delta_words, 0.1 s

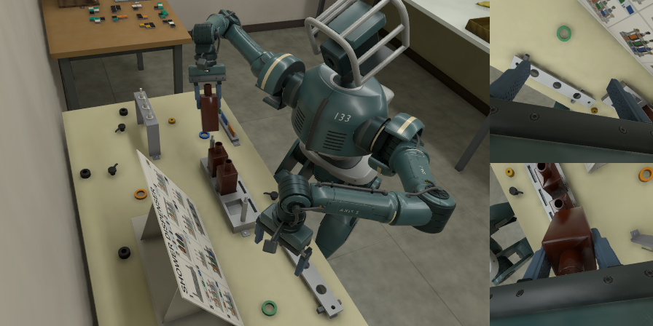R -45 745 1027, 11 91 -40, -98 4 -18, 51. L 151 786 521, 0 100 0, -74 0 68, 110. Base. Camera 995, 6 69 72, 100 -9 0

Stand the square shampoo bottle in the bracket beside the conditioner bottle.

R right 11 up 5 near 23 tipnear 8 ccw 1 tipright 2 close 6 L right 0 B500500500
